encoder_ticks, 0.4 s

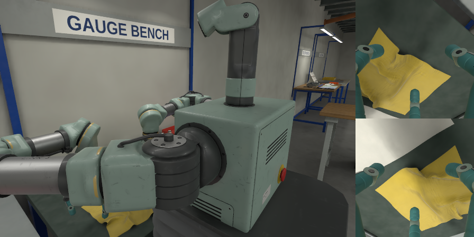R joints 89 23 -92 121 -127 107 130, 386 -55 941, 0 0 -100, -39 92 0, 100, tips 0 -58 146, 51 29 146, -50 29 147. L joints 90 46 -94 126 -126 105 110, 395 187 938, 0 0 -100, 46 89 0, 101, tips 0 58 146, 51 -29 146, -51 -29 146. Torso joints 374. Base. Camera -167 452 1372, 62 -74 -26, -77 -64 0
3055,2315,1000,3424,601,3270,3528,100,0,-58,146,51,29,146,-50,29,147,3067,2567,979,3487,616,3238,3305,101,0,58,146,51,-29,146,-51,-29,146,374,0,0,2048

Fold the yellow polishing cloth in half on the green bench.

3039,2325,1035,3422,581,3316,3704,101,0,-58,147,51,29,146,-51,29,147,3061,2584,1006,3485,613,3265,3490,101,0,59,146,51,-30,146,-51,-29,146,374,0,0,2048
